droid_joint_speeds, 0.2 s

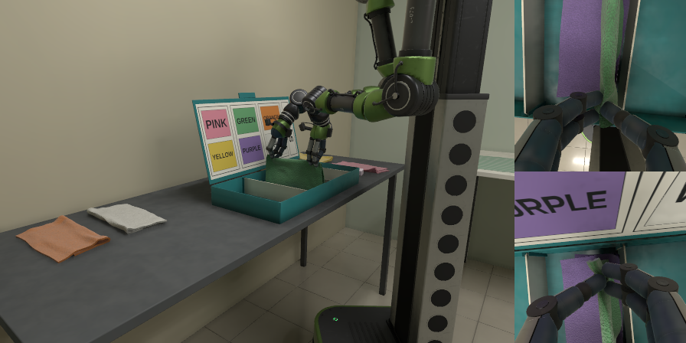R joints 8 -23 111 31 -56 101, 410 -246 138, 26 -21 -94, -60 -80 1, 0, tips 0 -2 141, 12 10 144, -12 11 145. L joints -56 -7 100 35 -74 102, 257 -134 137, 13 -7 -99, -59 -81 -2, 0, tips 0 9 144, 12 -5 147, -12 -7 147. Torso joints 794. Base. Camera 428 1116 399, 3 -97 -23, -100 -3 0

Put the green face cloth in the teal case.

[-0.22, 0.10, -0.22, -0.08, 0.21, 0.15, 1.00, 0.000, 0.000, 0.000, 0.000, 0.000, 0.000, 0.000, 0.000, 0.000, 0.17, -0.04, -0.11, 0.07, 0.02, -0.23, 1.00, 0.000, 0.000, 0.000, 0.000, 0.000, 0.000, 0.000, 0.000, 0.000, 0.000, 0.000, 0.000, 0.00]
